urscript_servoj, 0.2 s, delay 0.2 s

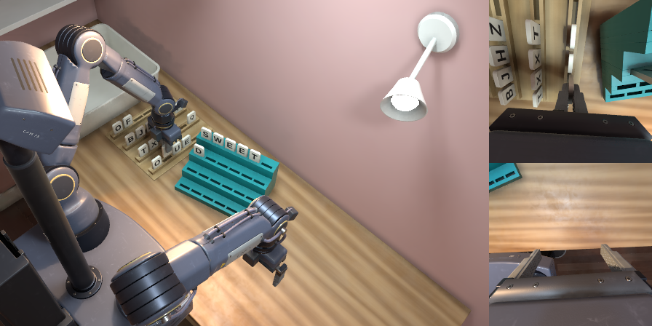R joints 4 -15 -8 126 -24 67 -3, 261 -321 281, 0 0 -100, 0 -100 0, 110. L joints 0 40 -4 107 -30 35 20, 450 218 85, 1 0 -100, -3 -100 0, 7. Torso joints 529. Base. Camera -168 -573 1342, 48 36 -80, 66 -75 6
servoj([0.0750, -0.2594, -0.1326, 2.1962, -0.4120, 1.1619, -0.0464]) # right
rq_move(0) # right
servoj([-0.0075, 0.7063, -0.0782, 1.8651, -0.5297, 0.6123, 0.3568]) # left
rq_move(239) # left
set_torso([0.529])
set_base([0.000, 0.000, 0.0000])

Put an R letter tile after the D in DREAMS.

servoj([0.0749, -0.2580, -0.1324, 2.1953, -0.4119, 1.1616, -0.0460]) # right
servoj([-0.2327, 0.5969, -0.1435, 1.7629, -0.3597, 0.8568, 0.8176]) # left
rq_move(255) # left
set_base([0.000, 0.000, -0.0004])
